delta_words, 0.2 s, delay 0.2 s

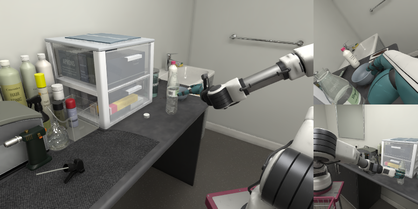R 153 337 875, -73 37 57, 62 0 79, 96, tips 15 -12 123, 21 106 124, 4 106 125, -13 107 122. Camera 479, 2 43 90, 100 -4 0

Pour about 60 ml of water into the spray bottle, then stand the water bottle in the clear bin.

R left 6 away 5t500505501i500495501m500495500r500495500
